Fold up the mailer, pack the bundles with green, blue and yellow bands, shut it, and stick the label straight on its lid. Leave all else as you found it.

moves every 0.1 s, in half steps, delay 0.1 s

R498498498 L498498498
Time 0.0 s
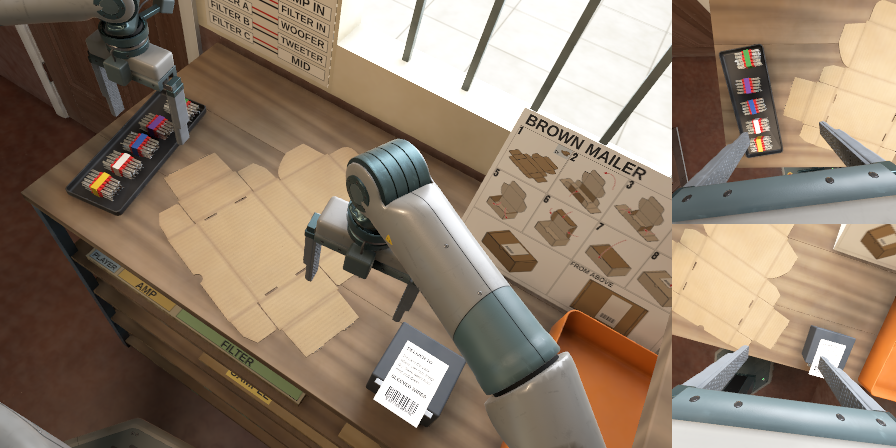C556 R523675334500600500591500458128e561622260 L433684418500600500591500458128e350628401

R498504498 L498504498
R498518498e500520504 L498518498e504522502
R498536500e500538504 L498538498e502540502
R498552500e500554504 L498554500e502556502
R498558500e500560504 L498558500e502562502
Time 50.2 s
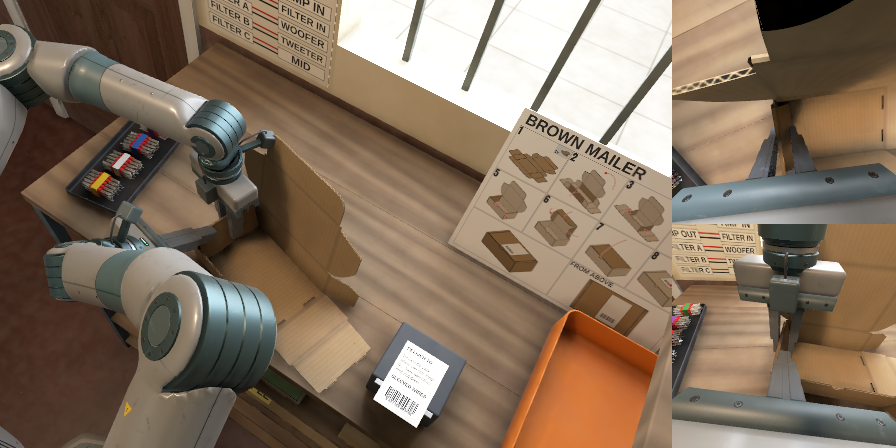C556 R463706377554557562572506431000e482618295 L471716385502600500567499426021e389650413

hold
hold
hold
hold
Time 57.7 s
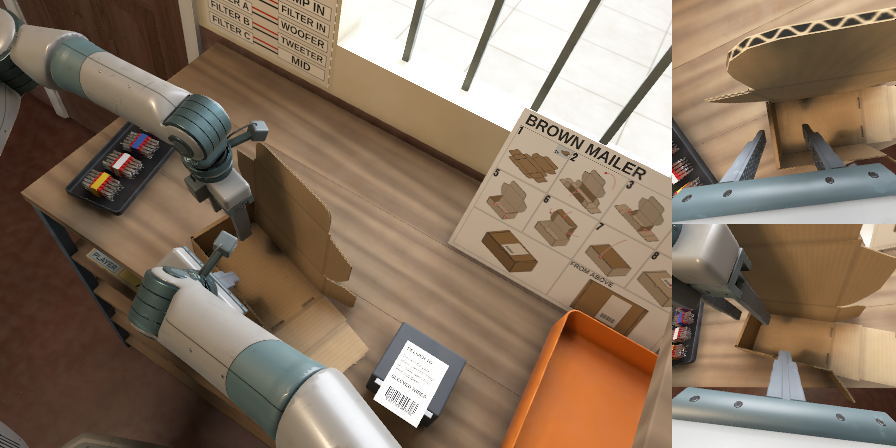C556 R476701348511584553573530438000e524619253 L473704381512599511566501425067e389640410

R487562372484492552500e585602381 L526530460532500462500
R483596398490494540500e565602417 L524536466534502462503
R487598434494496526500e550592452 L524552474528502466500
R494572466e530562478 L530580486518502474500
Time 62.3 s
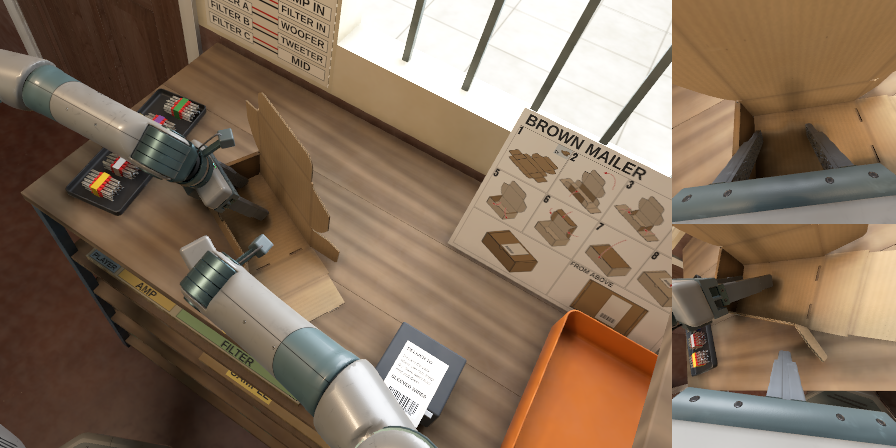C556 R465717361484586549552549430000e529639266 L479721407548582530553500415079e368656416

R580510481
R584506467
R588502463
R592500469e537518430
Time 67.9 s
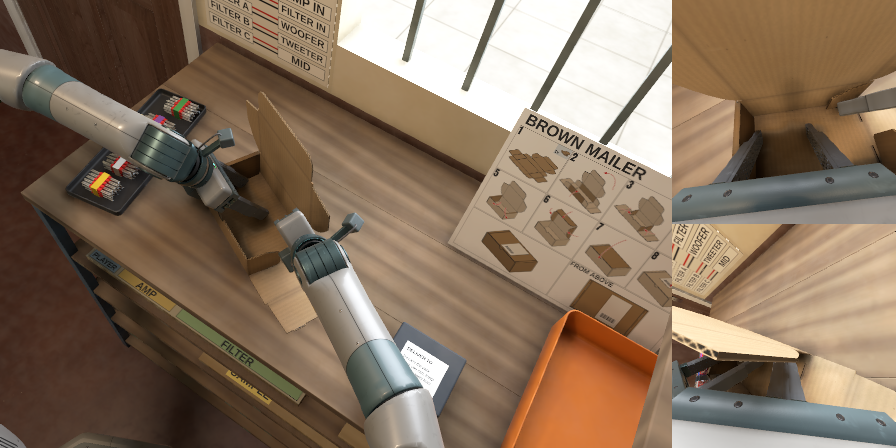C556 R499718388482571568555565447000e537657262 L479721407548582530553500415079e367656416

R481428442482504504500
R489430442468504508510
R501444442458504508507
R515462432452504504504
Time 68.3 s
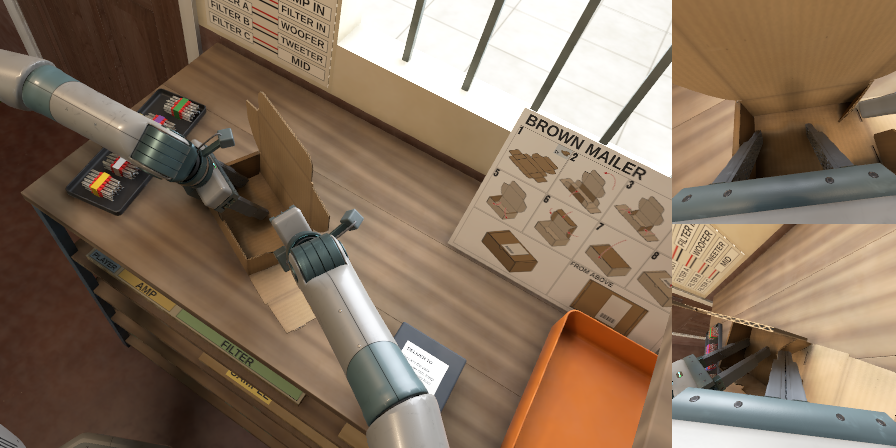C556 R497710381482575564553562442010e537650259 L479721407548582530553500415079e367657416

R535486410450504498500e486454496
R553508389450504492516e494460482
R569524373450504488500e500464470
R577534367448504486508e502472472
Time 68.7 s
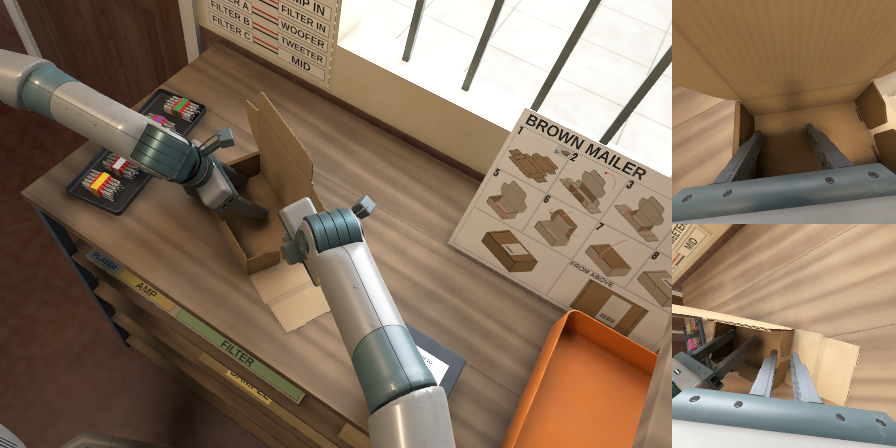C556 R501706369483589543551546427024e534643258 L479721407548582530553500415079e367656416

R577540369450504484500e500476480
R573548377450502480507e496482490
R565556391452502478500e490484506
R557560407454500476500e486490520
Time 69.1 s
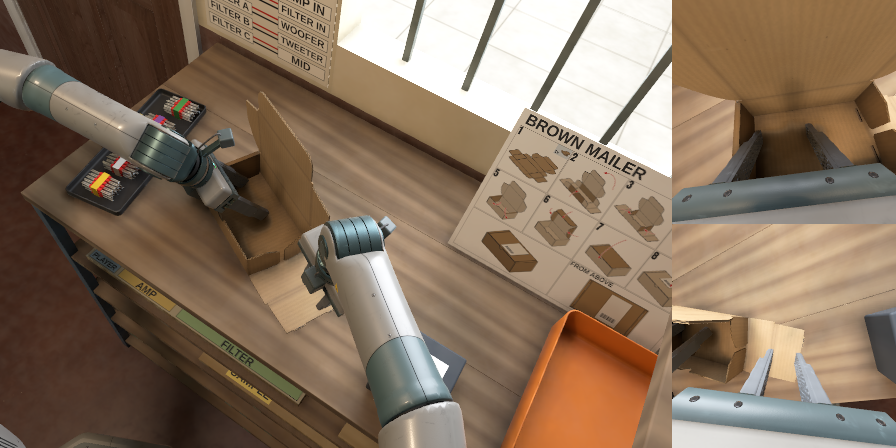C556 R513712349490598519552521417039e535639253 L479721407548582530553500415079e367656416

R539546436466500480500e488496524
R524528464
hold
hold
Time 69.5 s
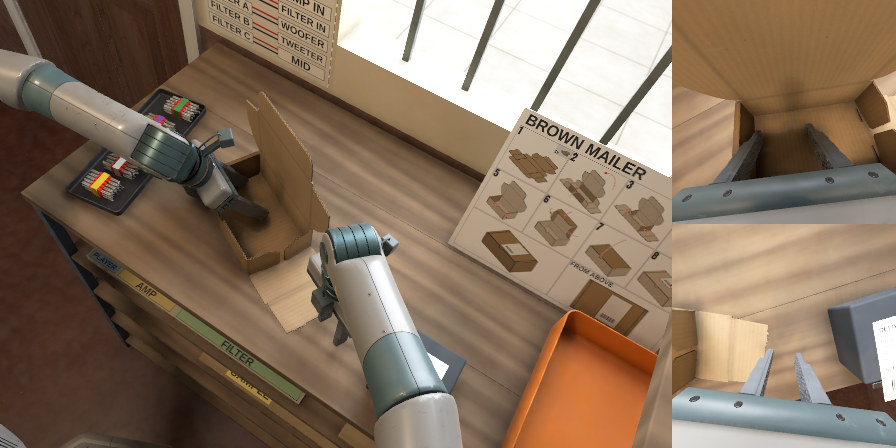C556 R520719338500600499553499415039e533637255 L479721407548582530553500415079e367656416

hold
hold
R498512502
R498524504
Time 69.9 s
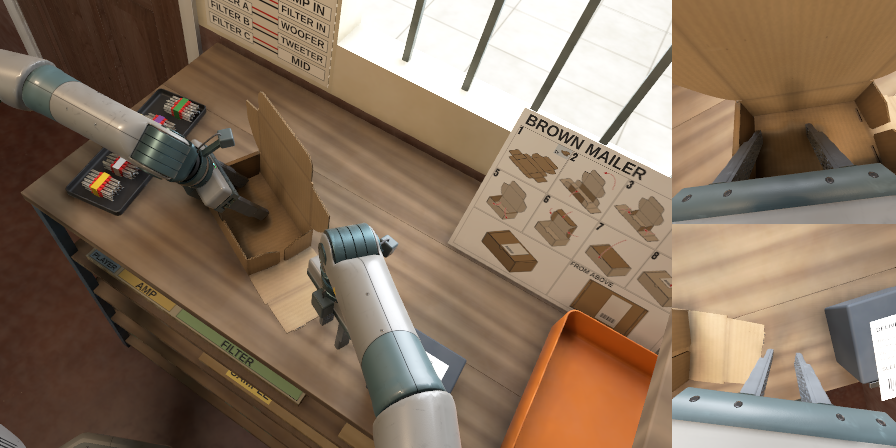C556 R520720337501600498553497415039e533637256 L479721407548582530553500415079e367656416

R494526508
R492518514
R490508518
R490500518
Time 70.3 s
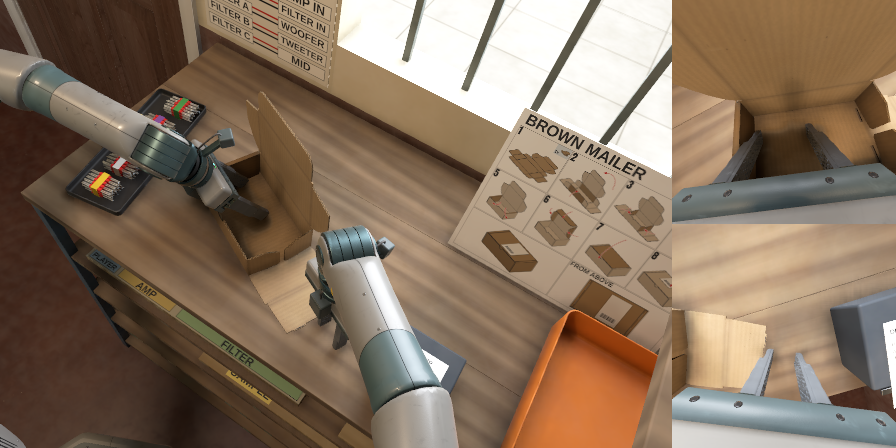C556 R519723338502600498553497415039e533639257 L479721407548582530553500415079e367656416

R490490514
R492476512
R492462512
R488450518
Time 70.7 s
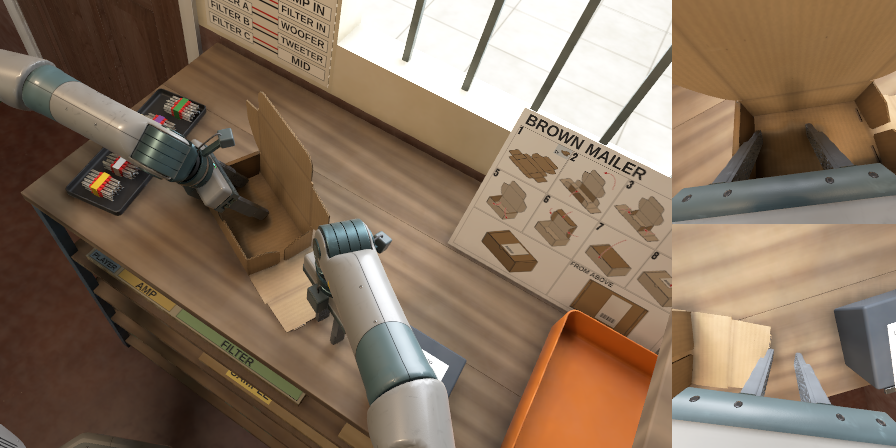C556 R518721340502600497553497415038e532639259 L479721407548582530553500415079e367656416

R482448526
R478448534
R472454542e470478534
R470464546
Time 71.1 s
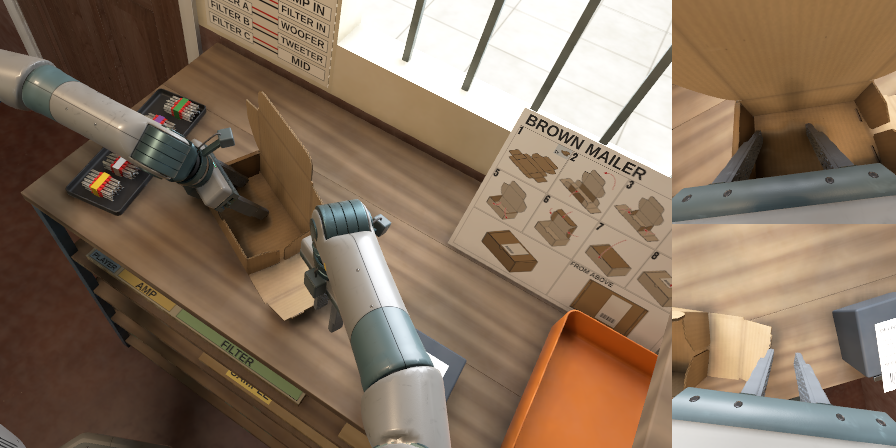C556 R517713343502600497553496415038e530636261 L479721408548582530553500415079e367657416

R470492546
R474526540
R478554534
R486558522
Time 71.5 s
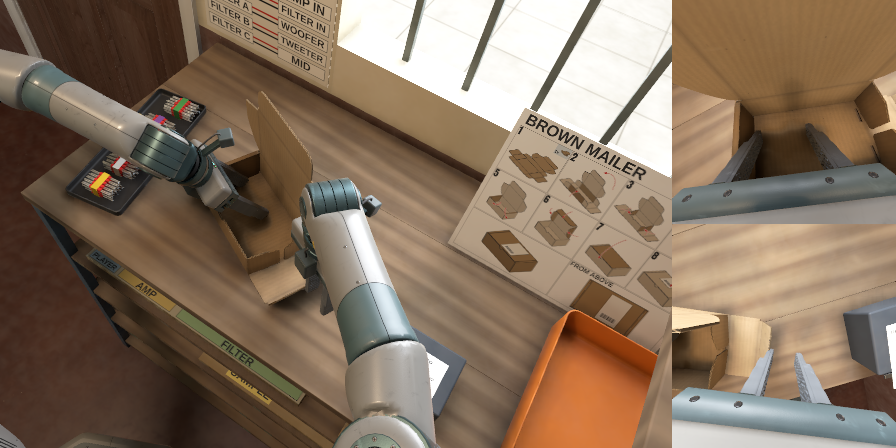C556 R512712349501600497553497415039e526634267 L479721408549582530553500415079e367657416

R490544514
R494524508
R494496508508500504500
R492474512514500510500
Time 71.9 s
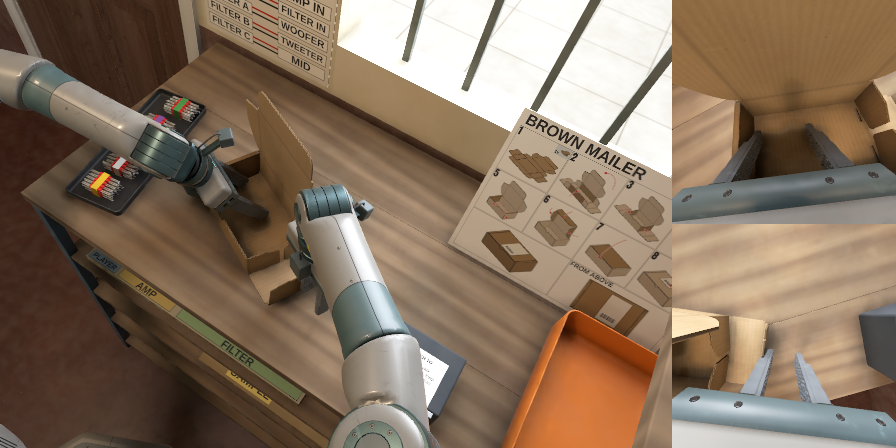C556 R511718352501600498553498415039e526638270 L479721408549582530553500415079e367656416

R486458522524500516500
R480450534532500520500
R470452546536500522500
R465458556538500524497e526518468
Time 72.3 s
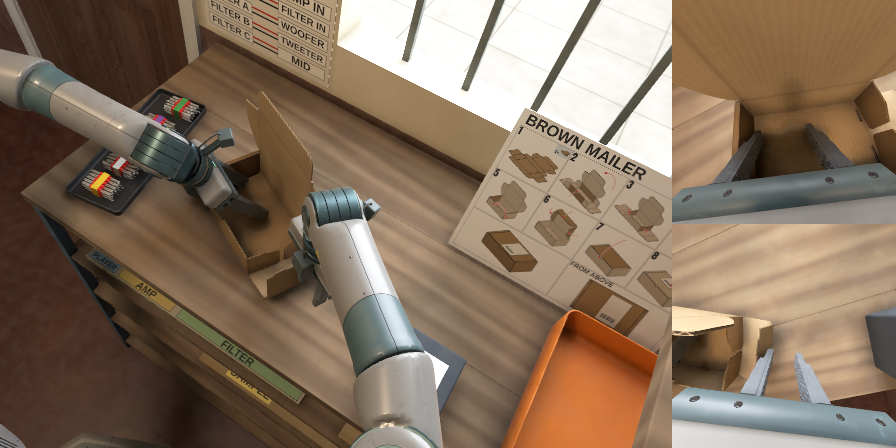C556 R509713355494599510552512416039e528638266 L479721408549582530553500415079e367657416

R461468564538500524500e522524478
R459480566536500524497e520532488
R459492568534500522500
R461502564530500520500
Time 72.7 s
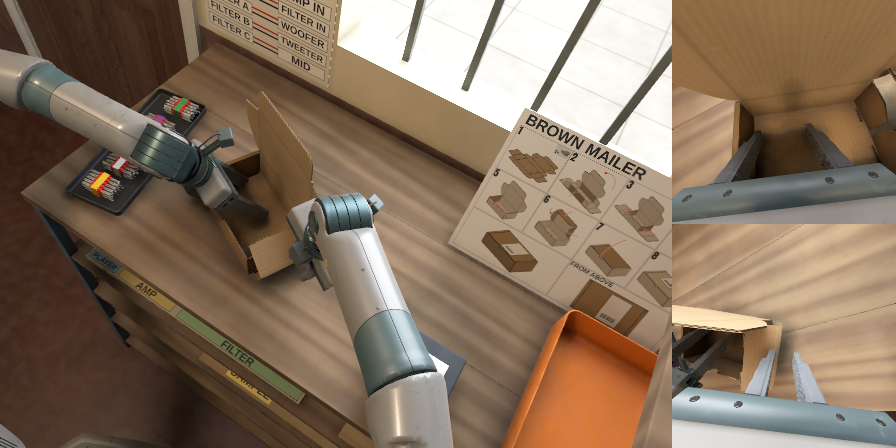C556 R503708364482594529550534420032e532641262 L479721408549582530553500415079e367657416

R463504562524500516500
R465510558516500510500
R472518546498500498500
R484528528478502486500
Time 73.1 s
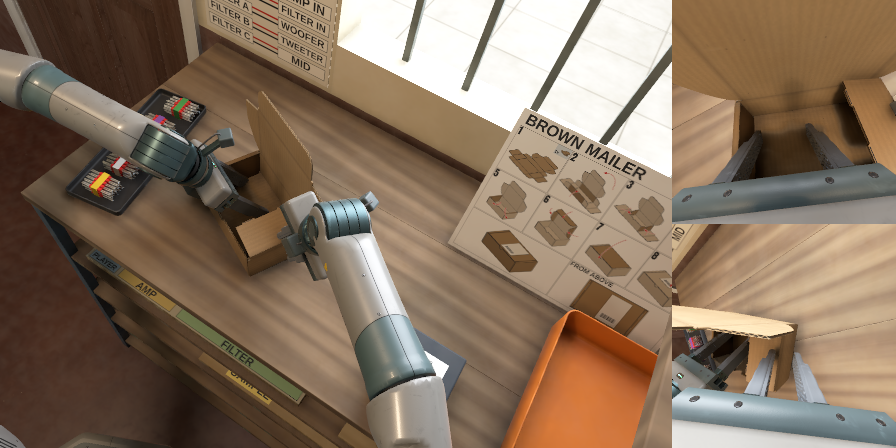C556 R498707373475588541546548426032e534646262 L479721408549582530553500415079e367657416

R490536516464502476500
R494540508454500472500
R498540504452500470500
R500536500454500470497
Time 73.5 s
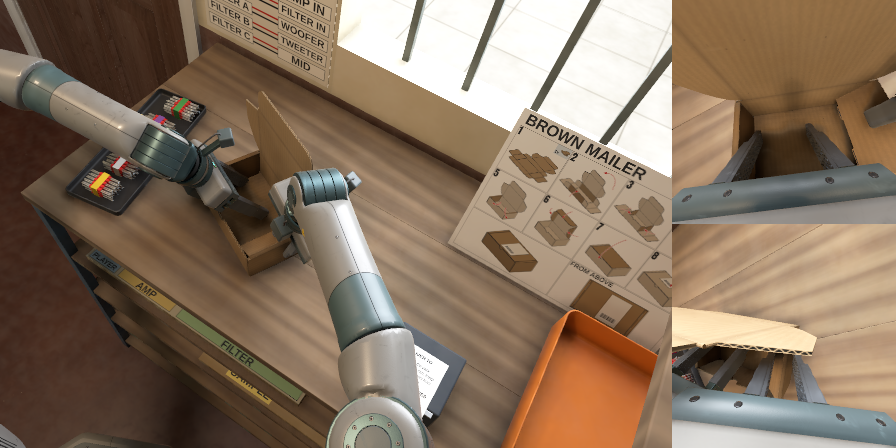C556 R496712376484596525550530419032e526644274 L479721408549582530553500415079e367656416

R504530494458500472500e411490589
R508524488466500476486 L498514498498500502481
R510516484476500484500 L492484482498500498500
R510512484486500490491 L482450462498502496464
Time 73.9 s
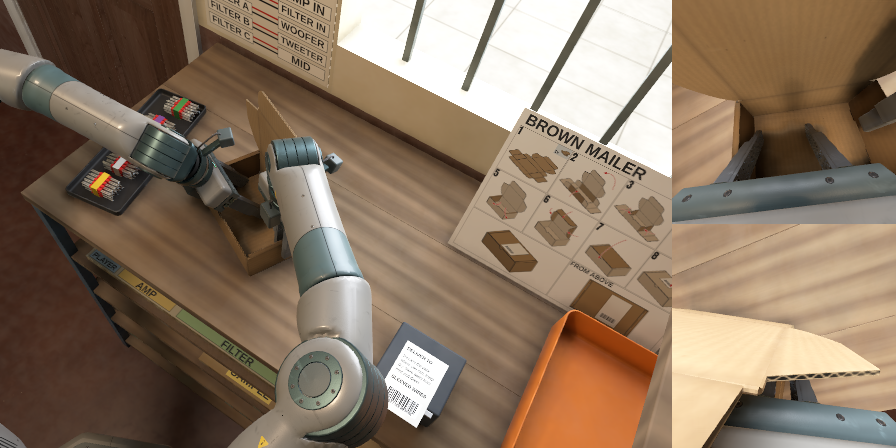C556 R496716376497600504553505415018e513642288 L479721408548582530553500415063e367656416

R508512486494502496491 L475414442498504494500e470468492
R506514490498502498494 L471388432500504490482e468458488
R504518490 L475394422502504488500e474456488
R502524492 L483410412504504484485e488462490
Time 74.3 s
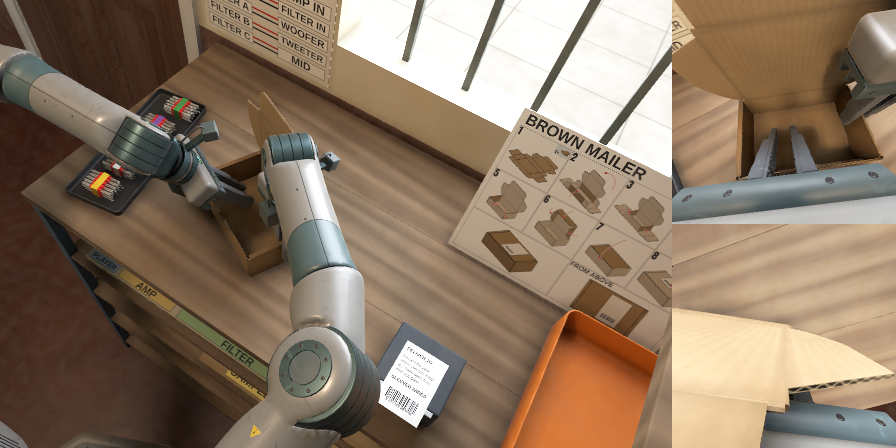C556 R497717375500600500552500415009e510641290 L475709400552580529551497414023e364653415

R502524494 L497434398506504478500e510470492
L513454384510506474494e538474496
R502522494500500500497 L531474378510506474500e572474495
R502520494500500500504 L547486380508508476500e598474491
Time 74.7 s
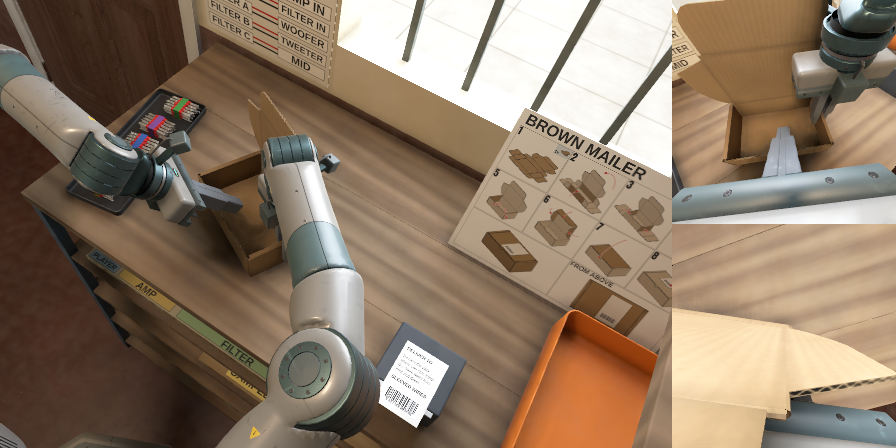C556 R497717375500600500552500415009e510642290 L475699385561573530549495413000e364647414

L561506401508506480500
L567520427506504482500
L554522457504502486500
L532514478502502492500
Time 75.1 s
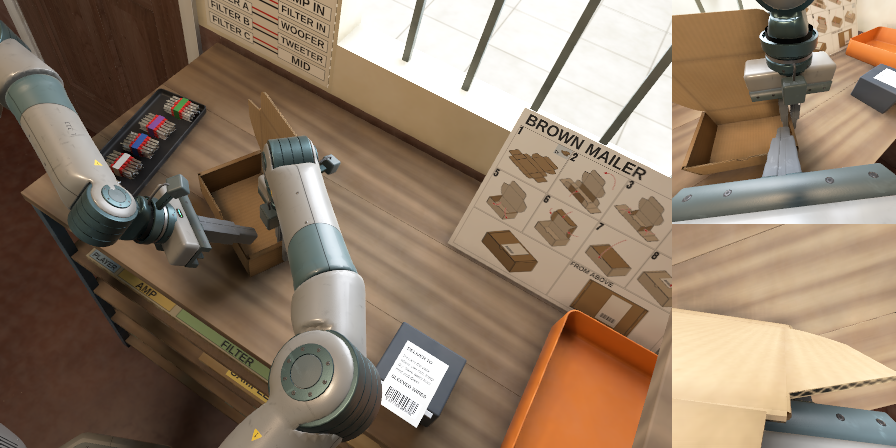C556 R497718375500600501552501415009e511642290 L484699370570564532546494412000e380644412

hold
hold
L502500498
hold
hold
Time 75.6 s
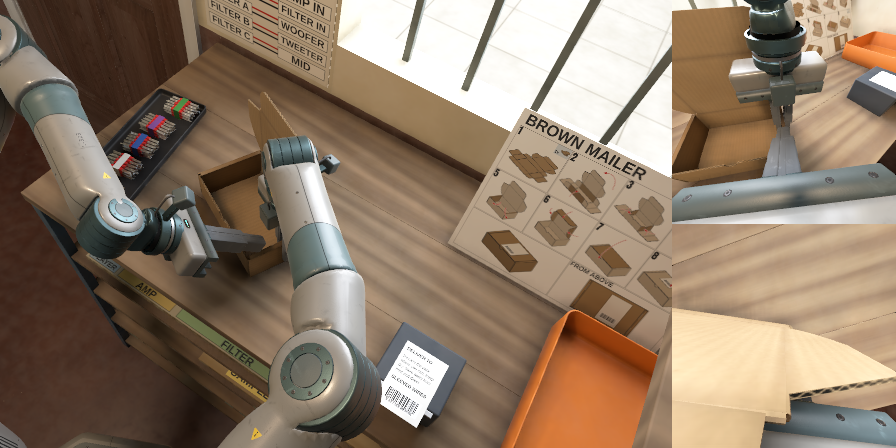C556 R497718375500600501552501415008e511642290 L486701369572562531545493411000e386646412

hold
L504512500
L506524502502500502500
L506532502502500504500
L504532500
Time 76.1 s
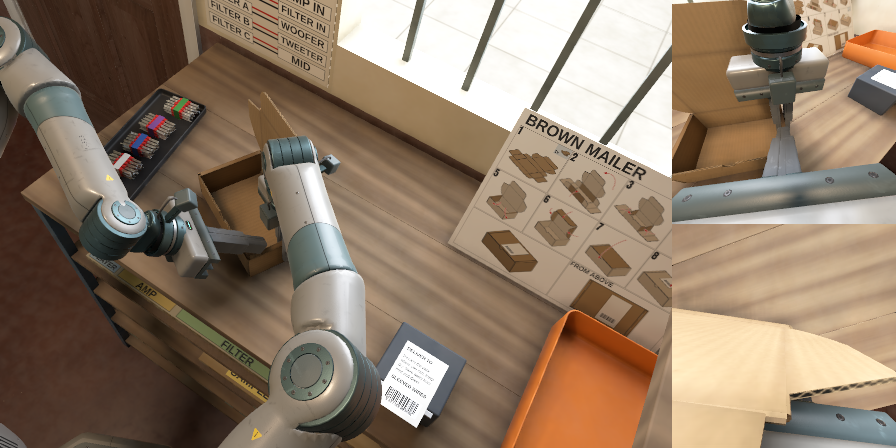C556 R497718375500600501552501415008e511642290 L487703369571563532545493411000e386647412

L502530498500500504500
L500538496
L500542498496500506500
L500544496
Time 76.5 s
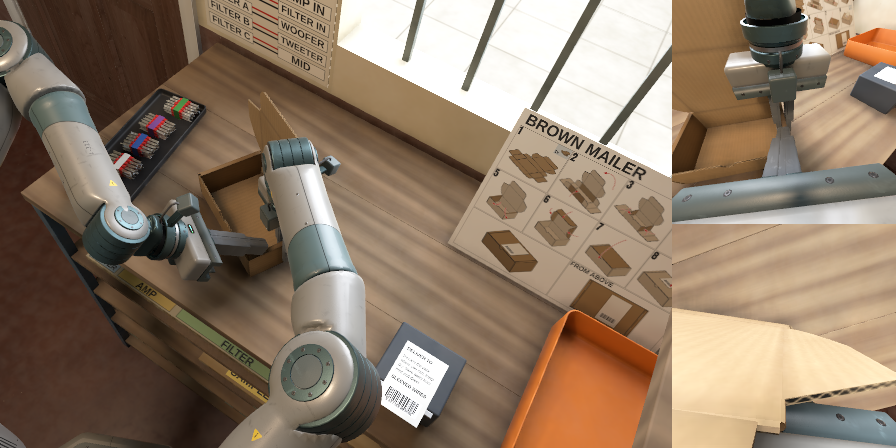C556 R497718375500600501552501415009e511642290 L487704370572562533546494411000e388649413

L500542496
hold
hold
hold
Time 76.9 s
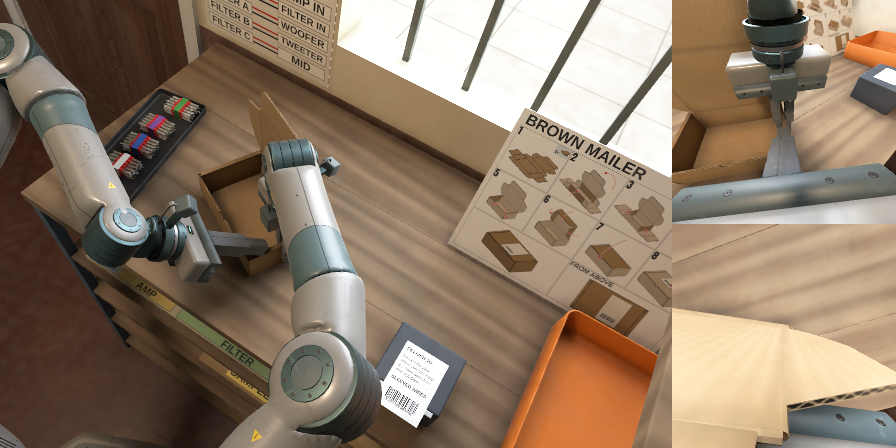C556 R497719374500600501552501415009e511643290 L487705370573560533546493411000e388650413

R500504498 L500510498498502508500e496492500
R502500498496502500521 L494482506498504506500e474478496
R502498498 L468470540496504510500e414480505
R500486500 L435462581492502516510e354492507
R496452498 L407458611486500522507e318504506
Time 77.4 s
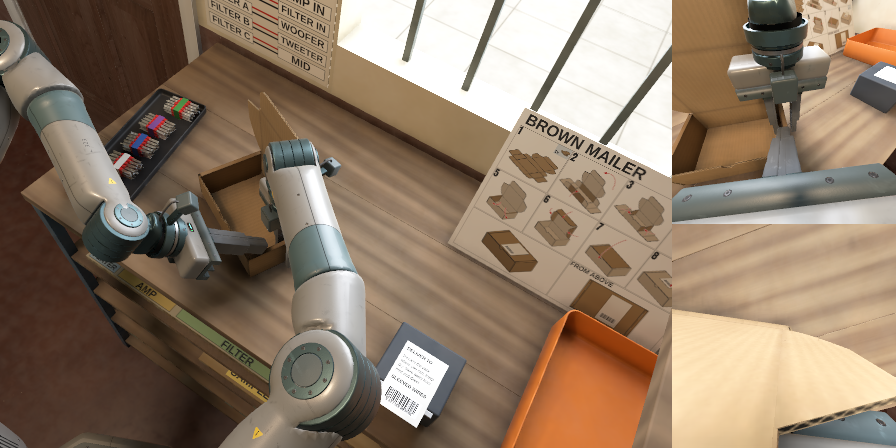C556 R498720375499600500552500414030e510643291 L487704371571562532545494411000e384648413

R494422496 L395468627484498526512e318518500
R498402496 L401478639482498528500e344530493
R502398494502500498500 L409488647484498530528e376530489
R506406482506500498500 L415492653486498532500
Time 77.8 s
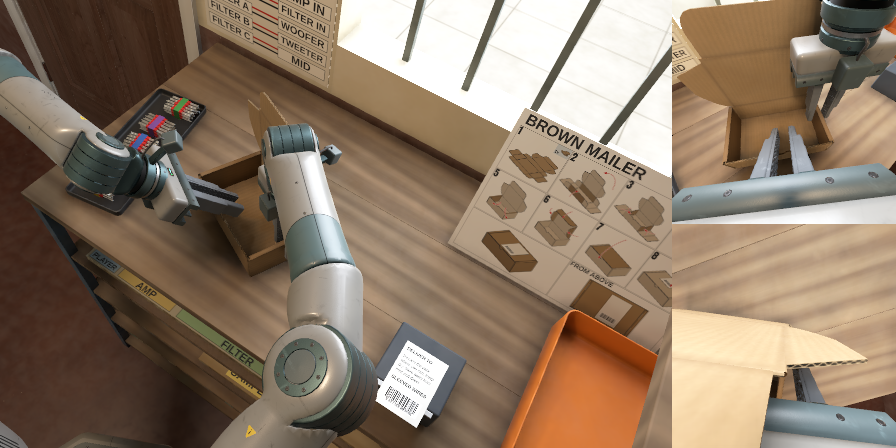C556 R497710375500600500551500414030e509639290 L472699390563573527546493411018e357650414

R506420466512500496500 L417496651486496530514
R511442442524498494500 L421498635488492528500
R513462422532498494500 L427500617490488524500
R515478410542496496500 L425502599492482520512
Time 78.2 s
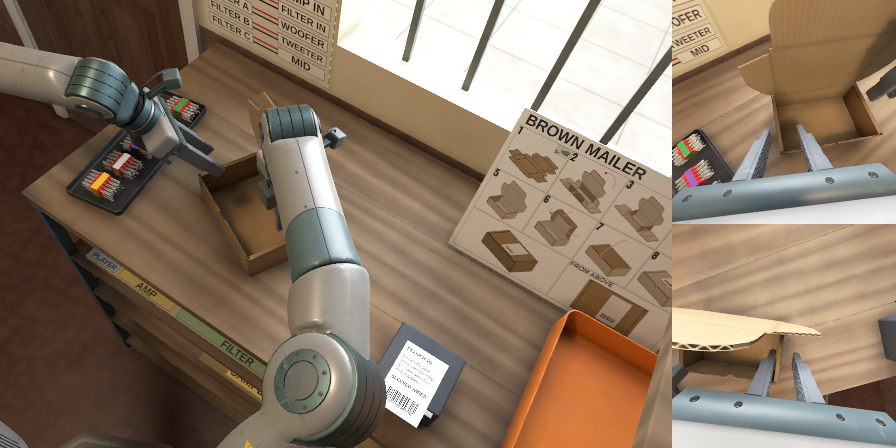C556 R498697371502600505552503414030e511630283 L460698414550584522548494413047e343654412

R513488412554494501500e600478325 L409508585494468518500e468510492
R511496424564490507500e606506313 L389514571494452518511e458512488
R507498438572484515500 L369518555494434516500e448516486
R504500450568484517500 L356522537496422514511
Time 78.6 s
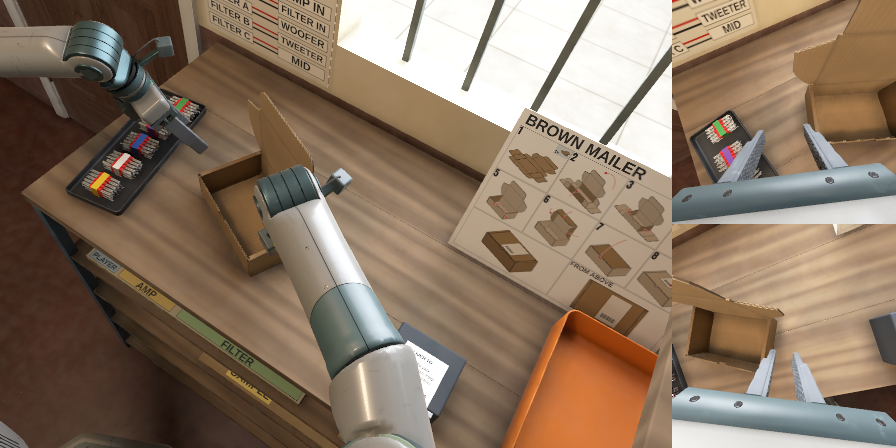C556 R501695359503595531554524419030e526625257 L447699429538589524561495421070e338656411

R500498466550486514500 L350524527496416512500
L360524519498420510500
L398516513498442508500
L442510507
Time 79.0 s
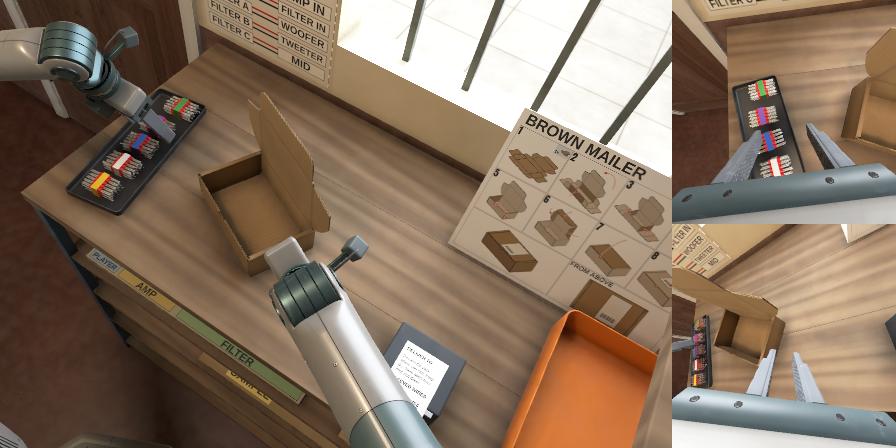C556 R502695353494581558557551435030e537632235 L425703434520592533588498452081e328661409

R500500496500500502500
R502500496
L500498496502498500500
hold
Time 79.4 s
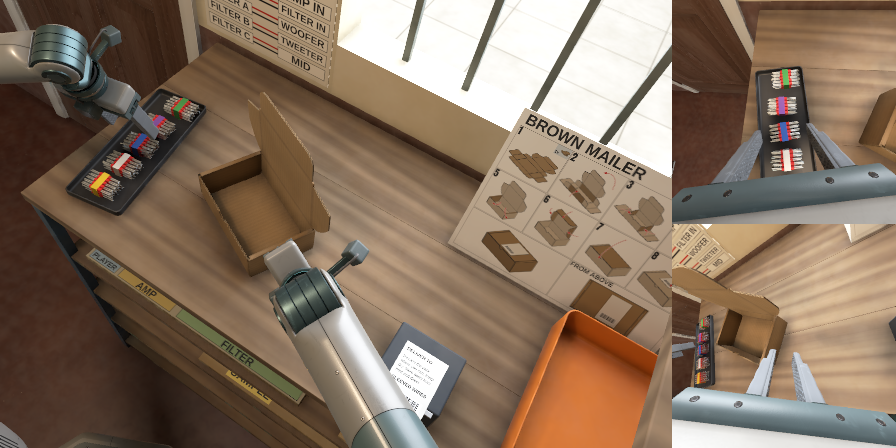C556 R502695353493581559557552436030e538633234 L418704435513593535594500465081e326662408

hold
hold
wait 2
R500498494 L498496496
hold
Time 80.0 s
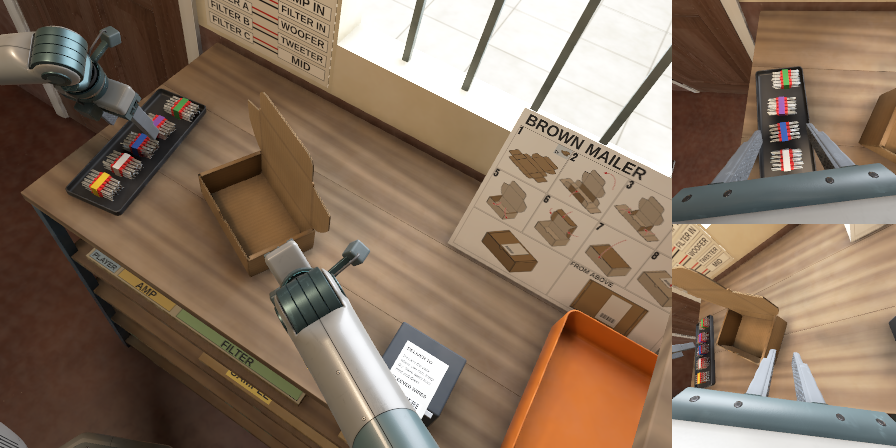C556 R502695353493581559556552436030e538633234 L418704435513593536594500465081e326662408

hold
hold
L500496498
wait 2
L502522502
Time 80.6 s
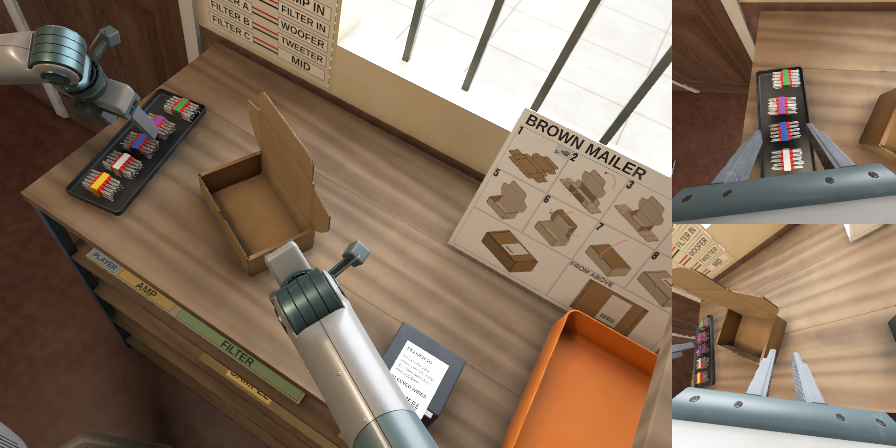C556 R502695352493581559556552436030e538633234 L418704435513593536594500465081e326662408

L502546508
L502564510
L502566508
L502562504
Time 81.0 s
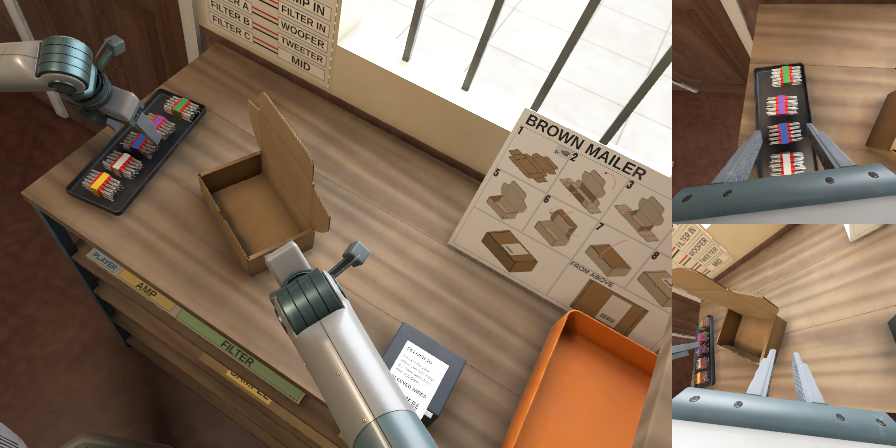C556 R502695352493581559556552436030e538633234 L418711437513593535594500465081e326664408

L500554500
L500538498
hold
hold
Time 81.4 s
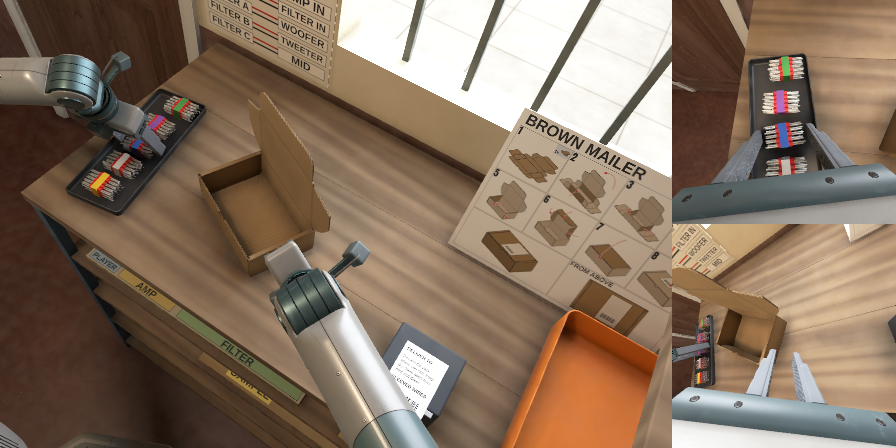C556 R502695352493581559556552436030e538633234 L418719437513593536594500465081e325667408

hold
hold
L498498498500500500476
hold
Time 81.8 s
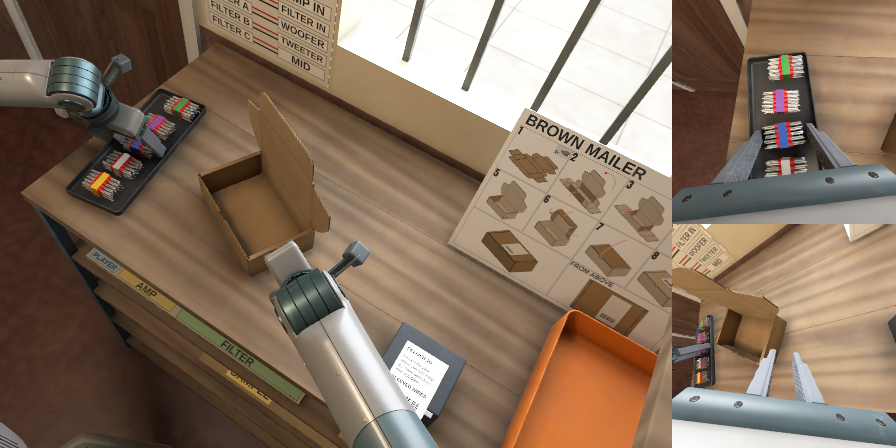C556 R502695352493581559556552436030e538633234 L418720437513592536594500465079e325667408

hold
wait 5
L500464496
L506434494e518472504
L528414490500510502500e530454508
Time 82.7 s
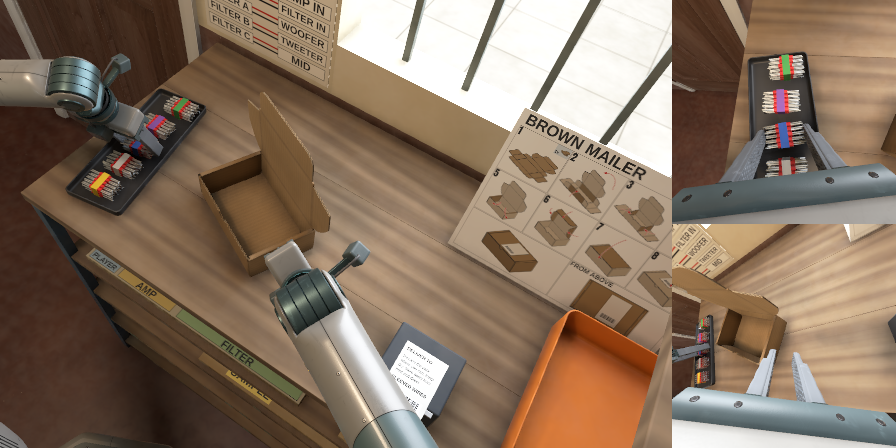C556 R502695352493581559556552436030e538633234 L418719437513593535594500465069e325667408

L558416485500520502500e550444514
L598434481500538502500
L636450479500554500500
L662462474500564500500
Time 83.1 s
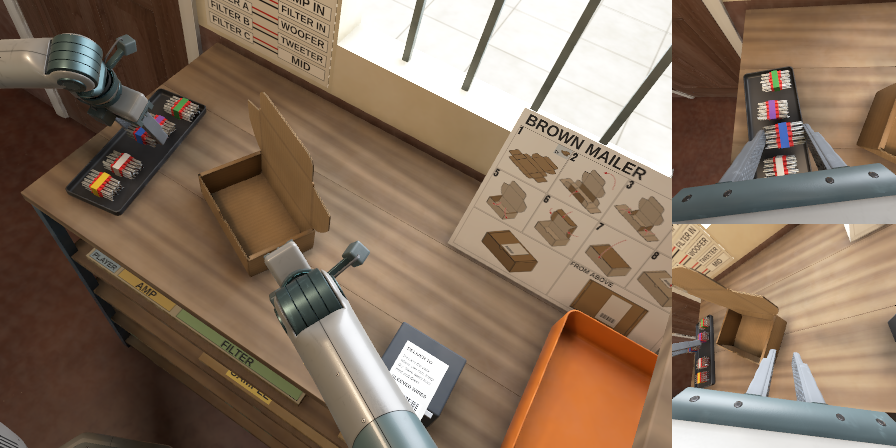C556 R502695352493581559556552436030e538633234 L425707436516593534590500457069e331660409

L674468470500570498500
L674472462500568498500e626452517
L668474450500562498500e624454511
L649480427502548498500
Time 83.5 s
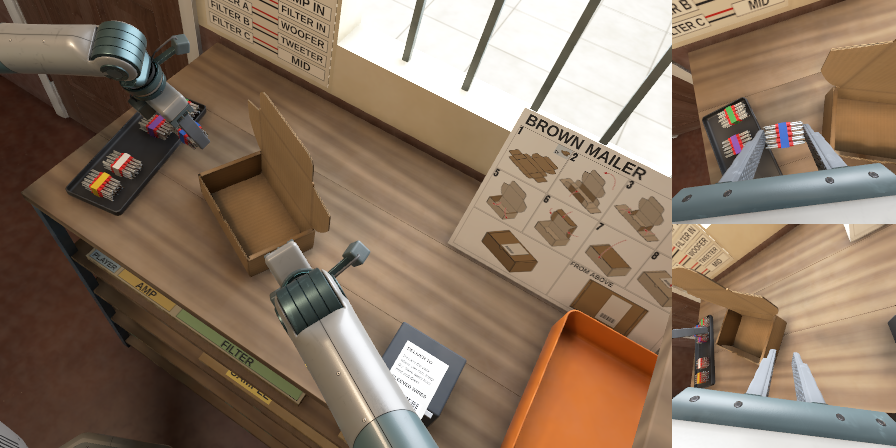C556 R502695352493581559556552436030e538633234 L450702432525593526570500429069e349652413

L631488401502532498500
L611498379
L593508373500508498500e600472493
L567526395e580482493
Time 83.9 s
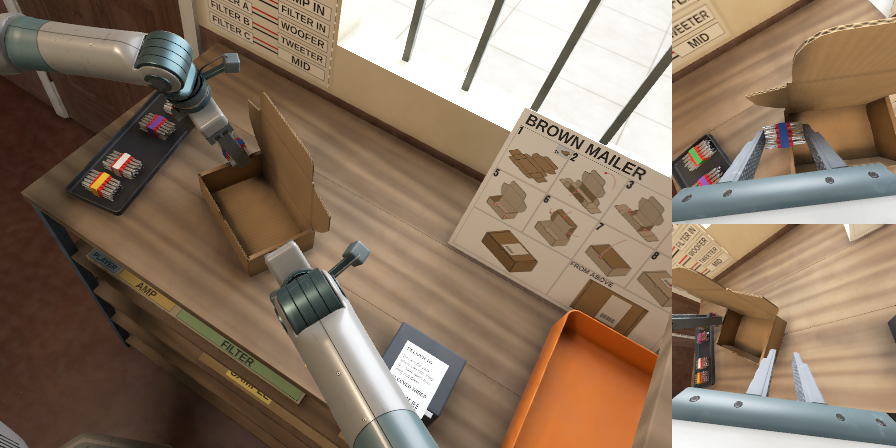C556 R502695352493581559556552436030e538633234 L472700419531593521554501416069e367646413

L541546426
R498498498 L516566462
L500578488
L492582502
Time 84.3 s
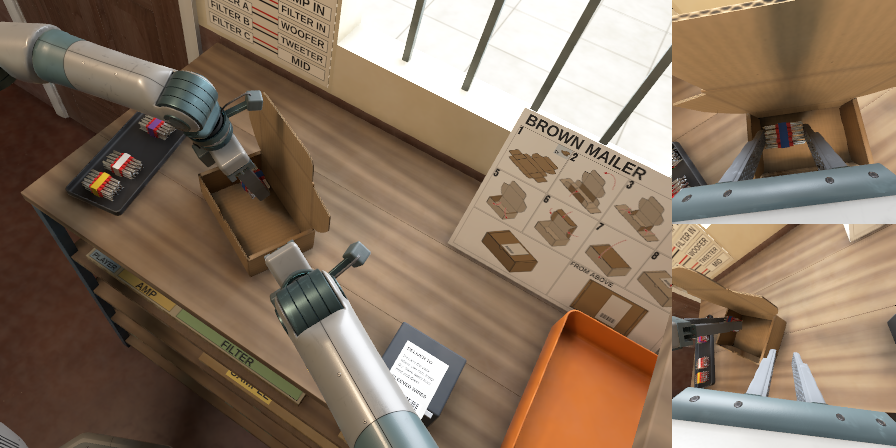C556 R502695352493581559556552436030e538633234 L480706406531593520553501415069e376644413

L492578506
L494556502
L496532500500500500510
L498510498500500500506
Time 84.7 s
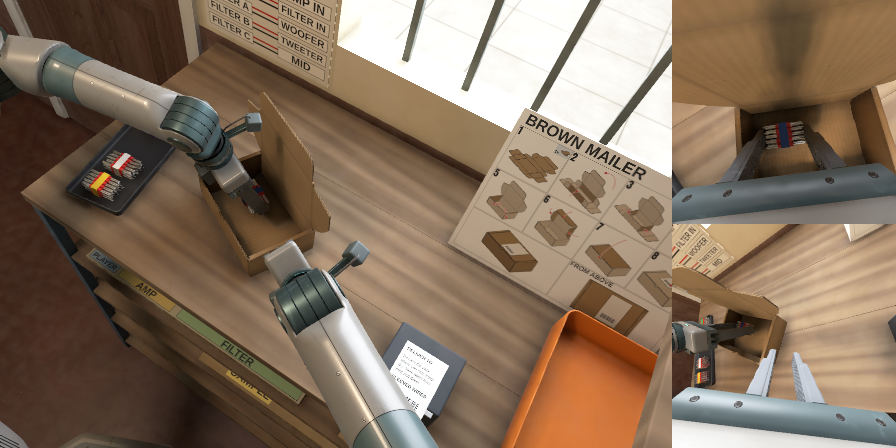C556 R501695352493581559556552436030e538633234 L480719406532593520553500415069e376650415

hold
hold
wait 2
L500492498e504492498
L500458498e502476494
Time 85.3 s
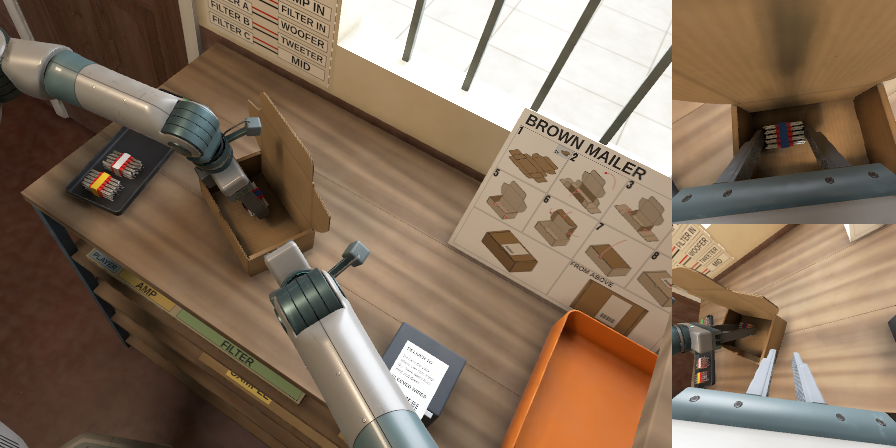C556 R502695352493581559556552436030e538633234 L479720406531593519553500415075e376651415

L500418498e500464490
L500384500e498452486
L494374508500500500503e494450484
L476402538
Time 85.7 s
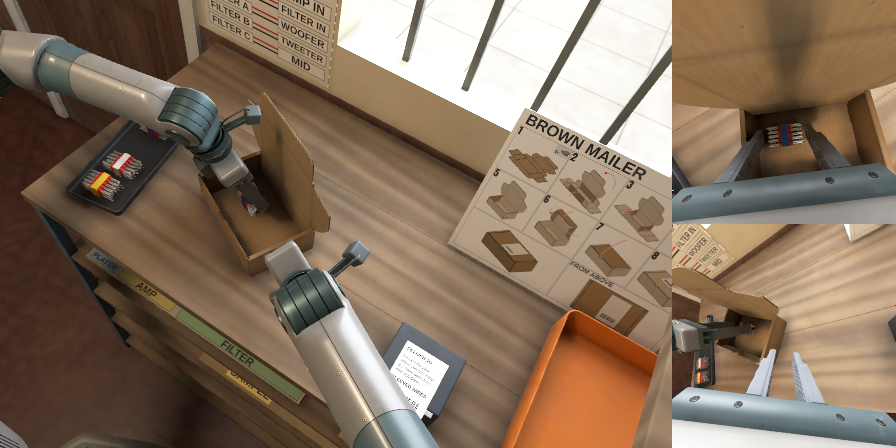C556 R502695352493581559556552436030e538633234 L479711407532593520553500415075e375647414

L455440572
L431480601500498500500
L413504609500494500503
L393514581502486500500e404534503
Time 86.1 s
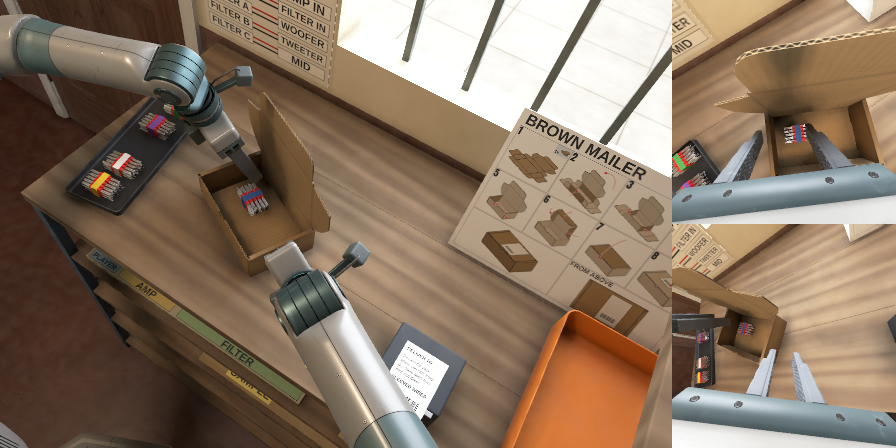C556 R502695352493581559556552436030e538633234 L475699415532593519553500415078e369644413

L376514541502478500500
L360510497502468500500
L348508467500462500500
L340508450500456502500
